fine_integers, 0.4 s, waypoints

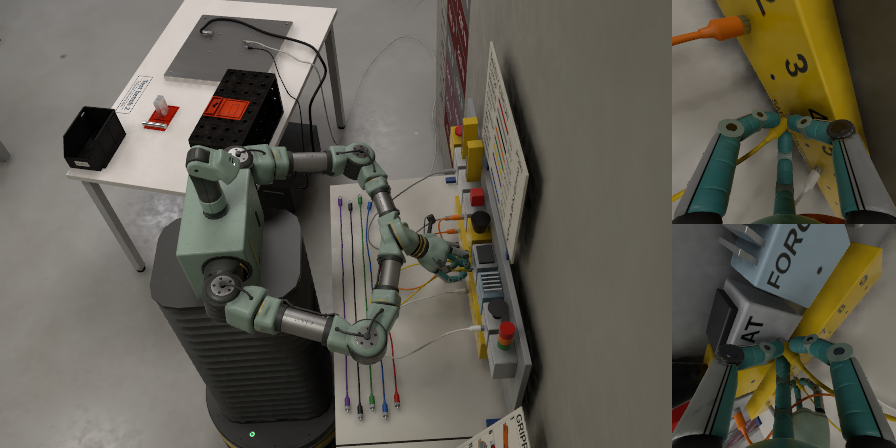R 652 -88 1041, 75 -2 -66, -66 2 -75, 11, tips 0 -9 142, 14 7 144, -15 7 145. L 650 58 876, 73 8 -68, 68 7 73, 13, tips 0 13 144, 14 -6 145, -14 -7 145. Base. Camera 447 -1101 2553, -7 62 -78, 99 -2 -11
65195,-8755,104064,-16950,17448,-7877,1124,0,-864,14242,1417,745,14447,-1459,706,14523,64959,5821,87617,16590,18406,8029,1302,0,1284,14384,1392,-555,14521,-1420,-673,14517,0,0,0

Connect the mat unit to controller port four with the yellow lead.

64027,-8678,103606,-16195,16559,-8669,1505,0,-1196,14254,1532,820,14440,-1572,782,14517,63886,5766,87213,15995,17204,8706,2738,0,2114,14672,1822,-1131,14649,-1885,-1085,14708,36,2,-1
